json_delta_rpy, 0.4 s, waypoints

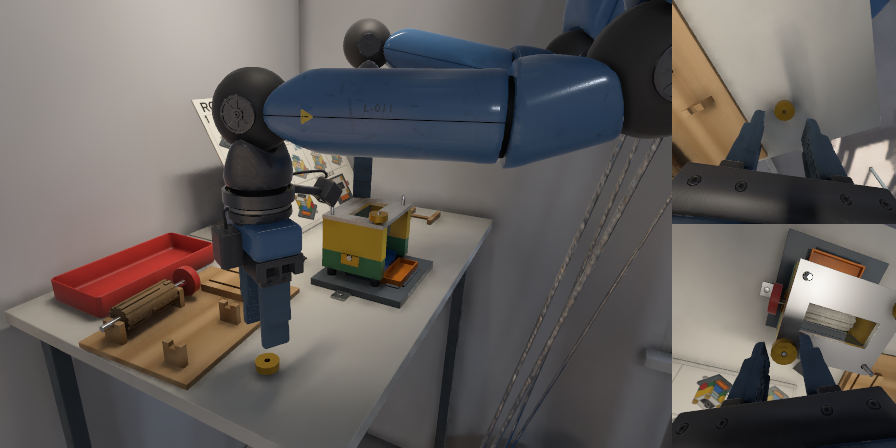R 429 -35 132, 0 0 -100, -44 90 0, 35. L 387 297 63, 0 0 -100, -86 52 0, 43. Base. Camera 129 626 326, 44 -83 -34, -88 -47 2

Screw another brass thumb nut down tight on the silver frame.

{"right": {"position": {"x": -0.4, "y": 0.3, "z": -0.3}, "rotation": {"roll": -0.4, "pitch": 0.3, "yaw": 51.4}}, "left": {"position": {"x": 0.0, "y": -0.2, "z": 0.2}}, "base": {"forward": 0.1, "left": -0.1, "turn_left": 0.0}}
